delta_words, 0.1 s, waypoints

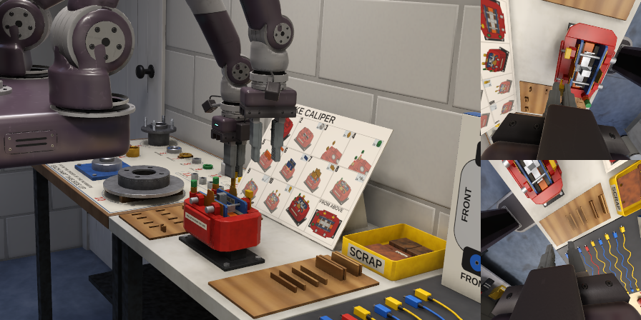R 59 301 1217, 1 100 0, 98 -1 22, 28. L 2 395 1433, 0 100 0, -84 0 -54, 9. Base. Camera 557, 1 25 97, 100 -4 0

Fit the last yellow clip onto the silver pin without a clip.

R right 0 ccw 1 L left 1 down 8 tipaway 0 close 9 B500500500
